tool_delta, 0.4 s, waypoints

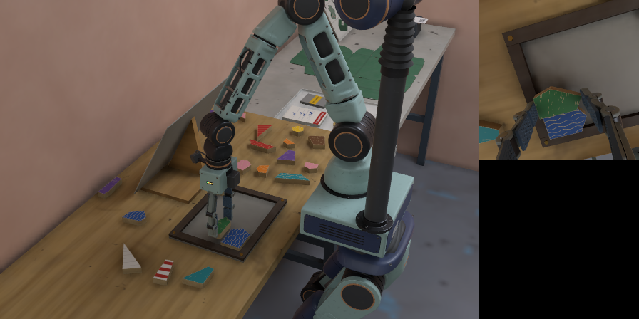R -58 1027 1312, 0 100 0, 45 0 89, 71. Base. Camera 1086, 0 54 84, 100 1 0

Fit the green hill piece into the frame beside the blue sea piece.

R500500517500500500494 B500500500
